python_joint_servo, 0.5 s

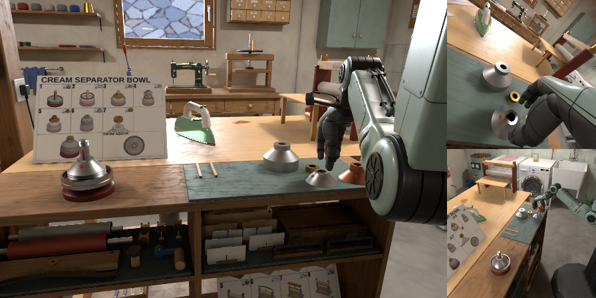R joints 46 1 113 2 -77 -2, 442 -335 936, 0 1 -100, 72 -69 0, 62, tips 20 16 149, 28 97 150, 5 97 150, -16 97 146. Torso joints 755. Camera -19 345 1199, 77 -56 -30, -58 -81 2
arm.servo_j([0.797, 0.013, 1.973, 0.027, -1.342, -0.030])
arm.gripper.move(0.062)
arm.move_thumb(0.020, 0.016, 0.149)
arm.move_index(0.028, 0.097, 0.150)
arm.move_middle(0.005, 0.097, 0.150)
arm.move_ring(-0.016, 0.097, 0.146)
torso.move(0.755)

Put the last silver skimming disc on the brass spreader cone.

arm.servo_j([0.794, -0.002, 1.914, 0.025, -1.265, -0.040])
arm.gripper.move(0.054)
arm.move_thumb(0.020, 0.018, 0.148)
arm.move_index(0.028, 0.091, 0.150)
arm.move_middle(0.005, 0.093, 0.150)
arm.move_ring(-0.016, 0.091, 0.146)
